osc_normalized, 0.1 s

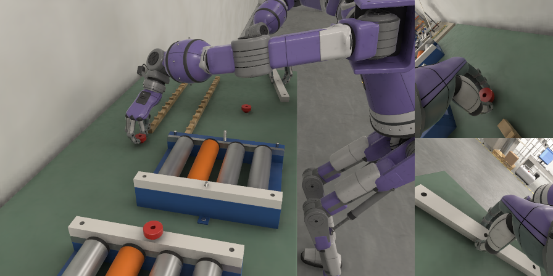R 298 -253 821, 0 0 -100, -97 -24 0, 25, tips 15 26 124, 21 66 125, 4 66 125, -12 66 122. L 680 297 822, 0 0 -100, -32 -95 0, 27, tips 15 -26 124, 24 -67 126, 6 -69 125, -10 -40 59. Base. Camera 303 1131 1345, 18 -84 -51, -98 -21 1

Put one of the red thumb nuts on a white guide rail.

[0.000, 0.000, 0.064, 0.000, 0.000, 0.000, 0.79, 0.000, 0.000, 0.000, 0.000, 0.000, 0.000, 0.000, 0.000, 0.000, 0.000, 0.000, 0.000, 0.000, -0.001, 0.065, 0.000, 0.000, 0.000, 0.75, 0.000, 0.000, 0.000, 0.000, 0.000, 0.000, 0.000, 0.000, 0.000, 0.000, -0.006, -0.005, 0.000, 0.000, 0.000]
